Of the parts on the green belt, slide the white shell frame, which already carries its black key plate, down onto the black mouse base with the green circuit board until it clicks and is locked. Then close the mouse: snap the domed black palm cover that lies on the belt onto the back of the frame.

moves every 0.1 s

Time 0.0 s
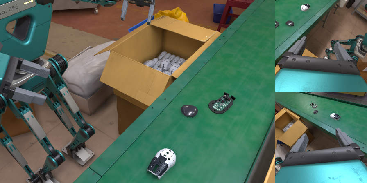C542 R437608377583554516515506401094e339629355 L496611479480561423402491518094e461617562

hold
R500502500 L500502500
R500508500e500508500 L500508500e500508500
R500515500e501516499 L500515500e500516500
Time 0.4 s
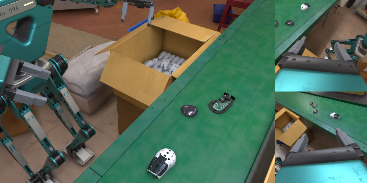C542 R437611377583554516515506401094e339630356 L496614479480561423402491518094e461619562

R500521500e500521500 L500521500e500521500
R500525500e497523502 L500525500e498523500
R500524500e497522502 L500524500e498523500
R500520500e500520500 L500520500e500520500
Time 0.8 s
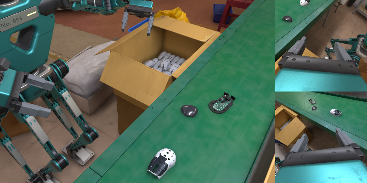C542 R437621377583554516515506401094e338640356 L496624479480561423402491518094e460629562

R500520500e500520500 L500520500e500520500
R500520500e500520500 L500520500e500520500
R500519500e500520500 L500520500e500520500
R500520500e500520500 L500520500e500520500
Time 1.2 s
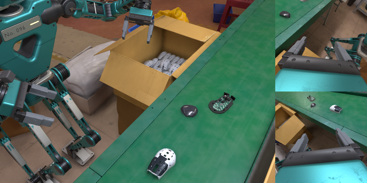C542 R437630377583554516515506401094e338649356 L496633479480561423402491518094e460638561

R500520500e500520500 L500520500e500520500
R500518500e501519499 L500518500e501518500
R500513500e504516497 L500512500e503515501
Re504508497 L500505500
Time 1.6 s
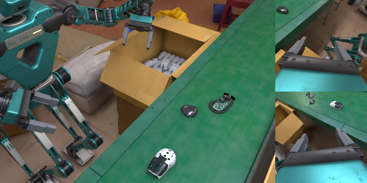C542 R437637377583554516515506401094e339657356 L496640479480561423402491518094e461646562

hold
hold
hold
hold
L511502490500493500500
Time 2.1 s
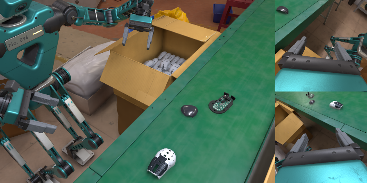C542 R437637377583554516515506401094e339658355 L496640479480561423402491518094e461646562

L523504480501486499500
L528505476502483499500
L529505475501481499500
L530504474501481499500
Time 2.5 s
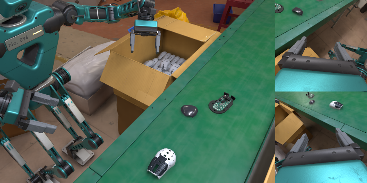C542 R437637377583554516515506401094e339658355 L507642469499563422401491494094e465640562

L531504474501481499500
L530504476501481498500e516483492
L530504477501481499500e519503480
L530504476501481499500e521516471
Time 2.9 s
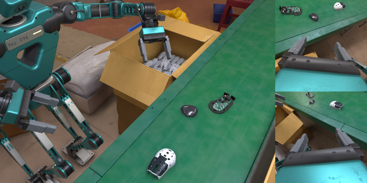C542 R437637377583554516515506401094e339658355 L520644458522565427406493466094e473634557

L530505475502481499500
L530505475502480499500
L530504475501480499500
L529504476501480500500
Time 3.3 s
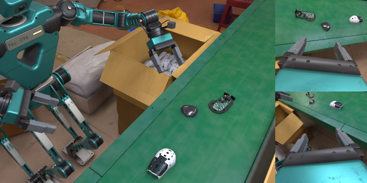C542 R437637377583554516515506401094e339658355 L533646446542566438420495440094e482642540

L529504477502481500500
L529504477502481500500
L529505476501480500500
L528505476501480500500
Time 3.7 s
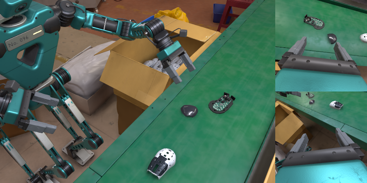C542 R437637377583554515515506401094e339658355 L546648436558568454441496420094e488645521

L528504477502481500500
L528504477502481500500
L527506477502481501500e505483455
L527507479502481501500e505474458
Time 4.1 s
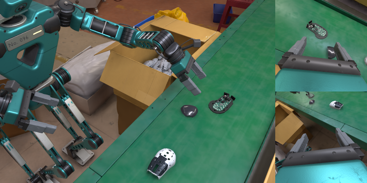C542 R437637377583554516515506401094e339658355 L558651426567570475466498406094e490640500

L527507481501481500500e502472459
L525510485501483500500e498475459
L521510491501486500500e495479464
L512506496500491500500e496487477
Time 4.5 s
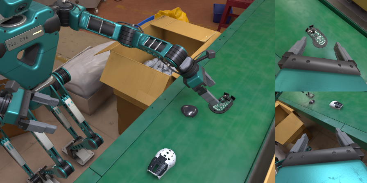C542 R437637377583554516515506401094e339658355 L569655419570571494491500400094e490629482

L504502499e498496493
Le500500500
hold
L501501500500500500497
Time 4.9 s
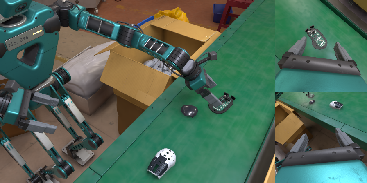C542 R437637377583554516515506401094e339658355 L570655419570571495494500400094e489628480

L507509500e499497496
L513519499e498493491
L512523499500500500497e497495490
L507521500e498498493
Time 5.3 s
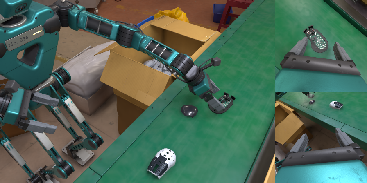C542 R437637377583554516515506401094e339658355 L574661419570571496494500400088e488626477

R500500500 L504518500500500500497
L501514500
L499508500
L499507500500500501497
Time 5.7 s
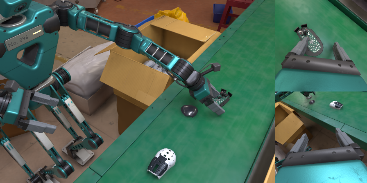C542 R437637377583554516515506401094e339658355 L576667419571570496494501400085e487627476

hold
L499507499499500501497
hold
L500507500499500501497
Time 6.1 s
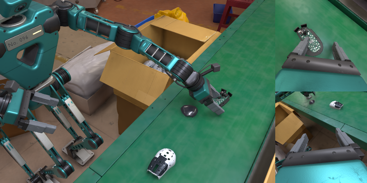C542 R437637377583554516515506401094e339658355 L575667418572570496493501400080e487627476

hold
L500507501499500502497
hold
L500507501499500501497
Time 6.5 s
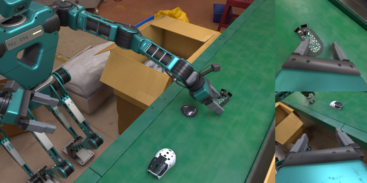C542 R437637377583554516515506401094e339658355 L575667419571570496493502400074e487627476

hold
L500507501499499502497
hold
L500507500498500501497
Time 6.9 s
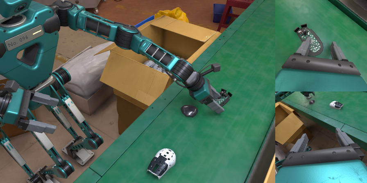C542 R437637377583554516515506401094e339658355 L575667419571570497494502400068e487627475

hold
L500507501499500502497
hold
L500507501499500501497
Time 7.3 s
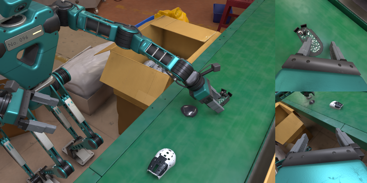C542 R437637377583554516515506401094e339658355 L576667418571570496493501400062e487627476

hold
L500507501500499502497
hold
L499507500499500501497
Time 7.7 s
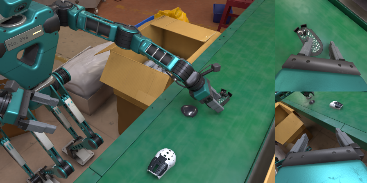C542 R437637377583554516515506401094e339658355 L576667418571570496494501400056e487626475

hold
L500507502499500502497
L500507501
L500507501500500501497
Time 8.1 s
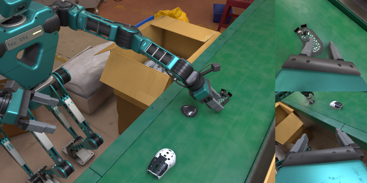C542 R437637377583554516515506401094e339658355 L575667419571570496493501400050e488627476

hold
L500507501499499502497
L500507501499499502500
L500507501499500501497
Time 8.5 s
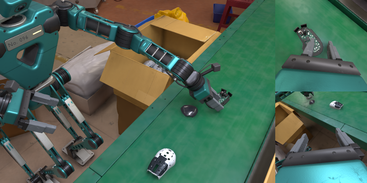C542 R437637377583554516515506401094e339658355 L575667418571570496494501400044e487627476

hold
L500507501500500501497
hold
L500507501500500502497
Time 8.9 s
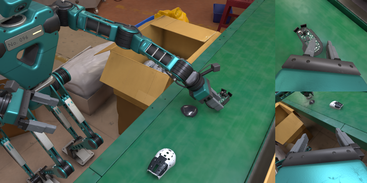C542 R437637377583554516515506401094e339658355 L575667418572569496493501400038e488627476

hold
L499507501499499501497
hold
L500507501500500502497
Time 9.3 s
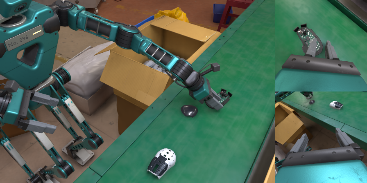C542 R437637377583554516515506401094e339658355 L575667418572569496494500400032e488627476

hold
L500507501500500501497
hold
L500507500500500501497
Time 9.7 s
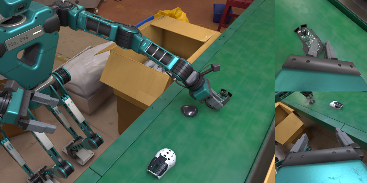C542 R437637377583554516515506401094e339658355 L575667418572570496493501400026e488627476

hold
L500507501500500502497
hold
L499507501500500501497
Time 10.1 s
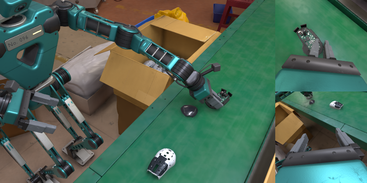C542 R437637377583554516515506401094e339658355 L576667418571570495493501400020e487627476

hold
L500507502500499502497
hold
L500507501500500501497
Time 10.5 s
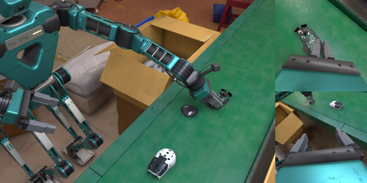C542 R437637377583554516515506401094e339658355 L576667419571570496494500400014e487627476

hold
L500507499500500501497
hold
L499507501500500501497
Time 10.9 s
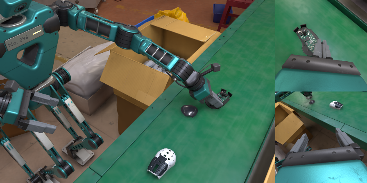C542 R437637377583554516515506401094e339658355 L576667418572570495493500400006e487627476

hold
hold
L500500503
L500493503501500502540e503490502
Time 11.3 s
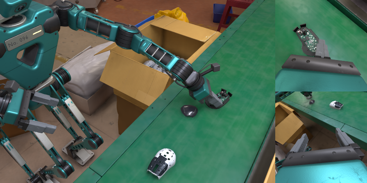C542 R437637377583554516515506401094e339658355 L575666418571570495493500400000e488627477

L499492506500501504540
L497494509500501506540
L497499511501502506540
L496499510501503506540
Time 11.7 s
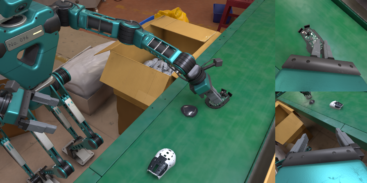C542 R437637377583554516515506401094e339658355 L575664422566575494491500400017e490624480

L496499510501502506540
L497498509500502506540
L498499505500501504540
L499500502500500501540
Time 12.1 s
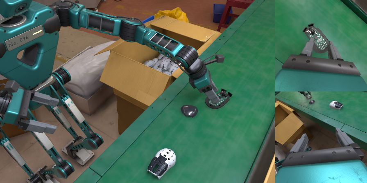C542 R437637377583554516515506401094e339658355 L573663425560580493488500401053e491623484

L499500500500500500533
hold
hold
hold
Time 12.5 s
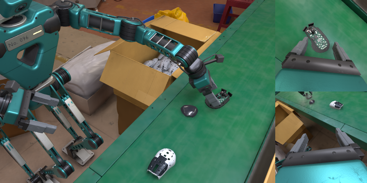C542 R437637377583554516515506401094e339658355 L573663426560580493488500401084e491623484

hold
L501507499500500499500
L501513498500501498500
L500514499
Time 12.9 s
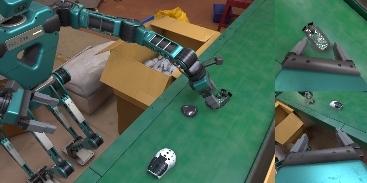C542 R437637377583554516515506401094e339658355 L573666425561579493488500401086e491625484

L500510500
L500506500
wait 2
L500502500500500500481
hold
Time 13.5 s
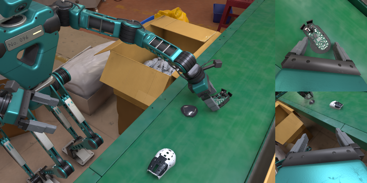C542 R437637377583554516515506401094e339658355 L573669425561579493488500401086e491626485

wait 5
L501502500500500500496
hold
hold
hold
hold
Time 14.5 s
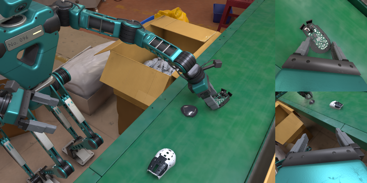C542 R437637377583554516515506401094e339658355 L573669425561579492488500401070e491626485

L497502501500506500500
L493502503500511500500
L491502505500513501500
L491501504500514501500
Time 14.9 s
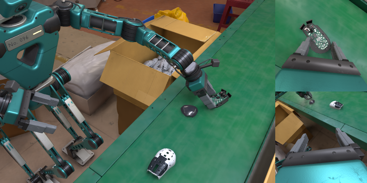C542 R437637377583554516515506401094e339658355 L571669426561578486477500403070e493628493

L491501504500515501500
L491501504500515501500
L491501504500514500500
L492501503500512500500
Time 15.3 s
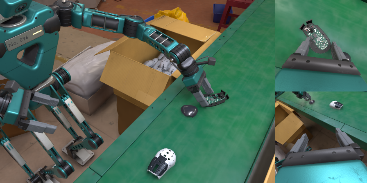C542 R437637377583554516515506401094e339658355 L567669428555578471453500412070e494629503

L495501502500507501500
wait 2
L500501500500500500500
hold
L500501500500500500511
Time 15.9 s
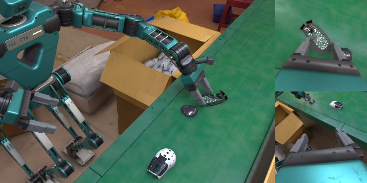C542 R437637377583554516515506401094e339658355 L565669428553579468448500415070e494629506

hold
hold
hold
L501498501
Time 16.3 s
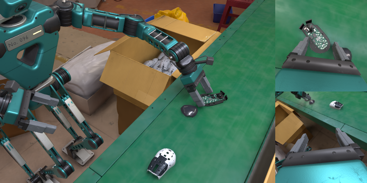C542 R437637377583554516515506401094e339658355 L565669428553579468447500415081e494629506

L501486501
L499472498500502500513
L491469487500508500500
L483475475499513499500
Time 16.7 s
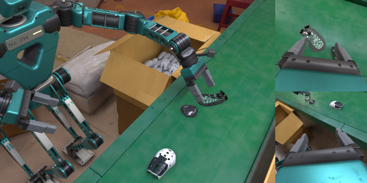C542 R437637377583554516515506401094e339658355 L563658424550579463441500419094e494626505

L475485465499516499500
L470494460499517499500
L469498457499517499500
L469500457499518499500
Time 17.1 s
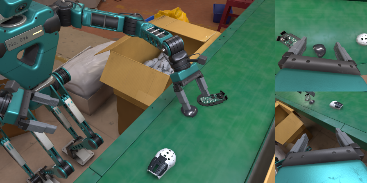C542 R437637377583554516515506401094e339658355 L549655406540577451422500438094e494625499

L469500458498518499500
L468500459498517499500
L468500458498517499500
L468500458499518500500
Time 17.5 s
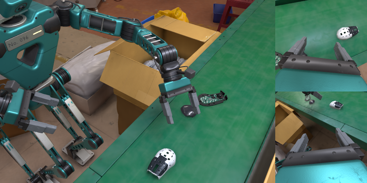C542 R437637377583554516515506401094e339658355 L537655390528575441409500458094e492626489

L469499460499517500500
L470499462498516500500
L473500466498515500500
L476500470499513500500
